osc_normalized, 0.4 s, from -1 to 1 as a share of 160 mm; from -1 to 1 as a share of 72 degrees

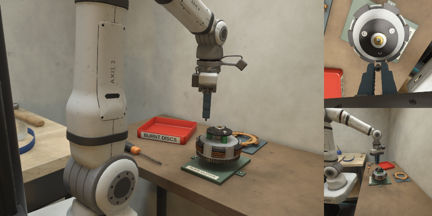R 429 67 161, 0 0 -100, -77 -64 0, 10. Camera -158 -445 384, 61 75 -26, 78 -63 2

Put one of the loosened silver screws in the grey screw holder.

[-0.161, 0.511, -0.056, 0.000, 0.000, 0.000, 1.00]
